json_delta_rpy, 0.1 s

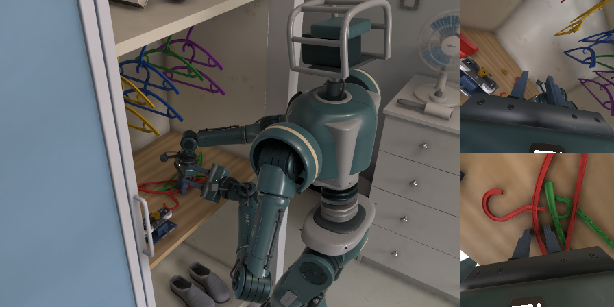R 557 53 14, 11 17 -98, 87 -50 1, 28. L 392 189 230, 100 8 -1, 7 -74 67, 36. Base. Camera -388 1065 1084, 48 -68 -55, -82 -57 -1

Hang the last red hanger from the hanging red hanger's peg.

{"right": {"rotation": {"roll": 0.1, "pitch": 0.0, "yaw": 0.1}, "grip": 0.00}}
